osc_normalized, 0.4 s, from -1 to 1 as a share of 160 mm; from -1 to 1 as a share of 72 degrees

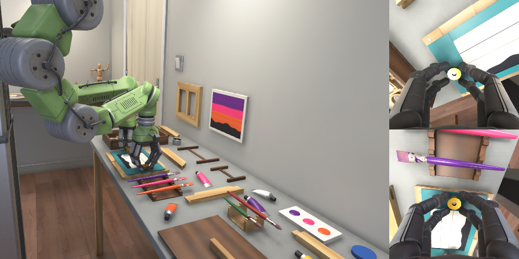R 331 -30 39, 0 0 -100, -99 -14 0, 17, tips 18 -16 147, 18 17 147, -18 17 147, -18 -17 147. L 330 186 39, -1 0 -100, -51 -86 0, 17, tips 19 16 147, 18 -17 147, -18 -17 146, -18 17 147. Base. Camera 4 -924 419, 49 84 -25, 87 -49 7

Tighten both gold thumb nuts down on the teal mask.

[0.004, 0.000, 0.001, 0.000, 0.001, 0.674, 0.72, 0.000, 0.000, 0.000, 0.000, 0.000, 0.000, 0.000, 0.000, 0.000, 0.000, 0.000, 0.000, -0.001, 0.000, 0.002, 0.001, 0.001, 0.665, 0.73, 0.000, 0.000, 0.000, 0.000, 0.000, 0.000, 0.000, 0.000, 0.000, 0.000, 0.000, 0.000, 0.000, 0.000, 0.000]
